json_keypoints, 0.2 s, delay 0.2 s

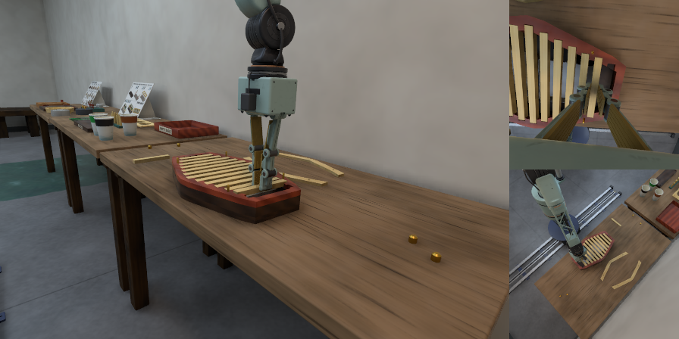R 748 -242 77, -1 0 -100, -6 -100 0, 17. Camera 273 -741 307, 64 71 -29, 75 -66 4
{"arm": {"points": [748.6, -241.6, 197.1, 749.0, -223.5, 77.1, 746.8, -260.1, 77.1]}}

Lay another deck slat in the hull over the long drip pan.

{"arm": {"points": [748.3, -241.6, 192.1, 748.5, -231.8, 72.1, 747.3, -251.8, 72.2]}}
